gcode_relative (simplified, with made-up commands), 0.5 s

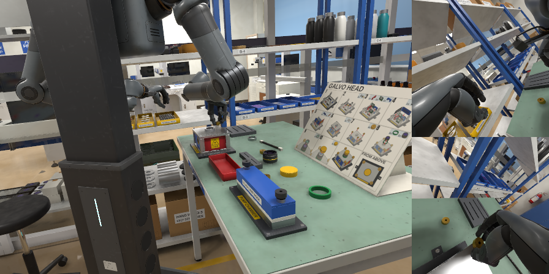R 461 -198 110, -1 0 -100, 88 -47 -1, 26, tips 17 25 124, 25 67 124, 6 68 124, -14 43 56. L 436 56 207, 56 -12 -82, -81 14 -57, 12, tips 16 -32 123, 25 -61 124, 6 -61 125, -13 -40 67. Base. Camera -687 -523 377, 91 31 -28, 30 -95 -8

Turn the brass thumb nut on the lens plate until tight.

T1 G91 G1 X-2.6 Y2.6 Z-0.3 A0.2 B-0.3 C58.4 S26.8
T1 M100 (index) 0.3 2.1 0.0
T1 M100 (ring) 0.2 -2.0 9.2
T2 G91 G1 X-0.1 Y0.4 Z0.1
